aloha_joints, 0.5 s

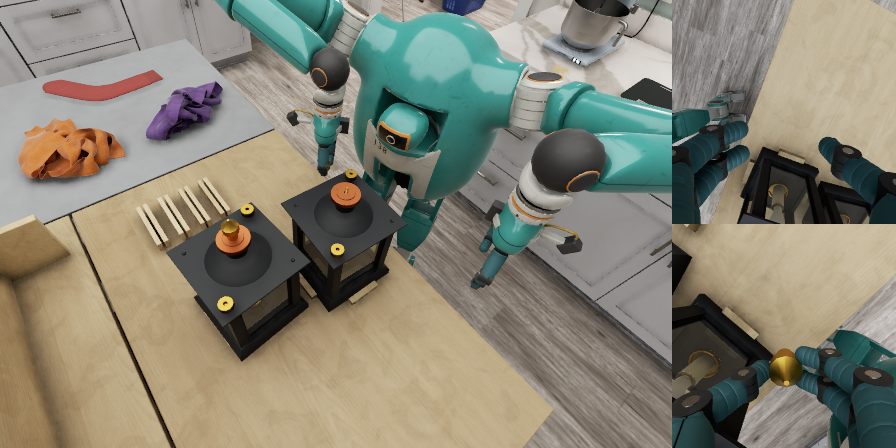R joints 120 64 -92 132 -70 73 62, 307 -114 182, 0 0 -100, -90 -44 0, 18, tips 0 -18 145, 12 17 146, -12 16 146. L joints 108 81 -76 106 -68 97 49, 422 277 267, 0 0 -100, 100 0 0, 59, tips 0 38 145, 12 -38 147, -12 -37 147. Torso joints 478. Base. Camera 827 197 770, -53 -27 -80, -53 85 7
[1.881, 1.418, -1.334, 1.852, -1.194, 1.687, 0.863, 0.47, 0.000, 0.038, 0.145, 0.012, -0.038, 0.147, -0.012, -0.037, 0.147, 2.101, 1.111, -1.612, 2.308, -1.218, 1.271, 1.086, 0.14, 0.000, -0.018, 0.145, 0.012, 0.017, 0.146, -0.012, 0.016, 0.146, 0.478, 0.000, 0.000, 0.000]

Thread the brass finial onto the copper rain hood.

[1.882, 1.419, -1.334, 1.853, -1.194, 1.688, 0.864, 0.47, 0.000, 0.039, 0.145, 0.012, -0.039, 0.146, -0.012, -0.038, 0.147, 2.125, 1.053, -1.409, 2.094, -1.063, 1.487, 0.218, 0.03, 0.000, 0.001, 0.136, 0.012, 0.002, 0.140, -0.012, 0.001, 0.140, 0.478, 0.000, 0.000, 0.000]
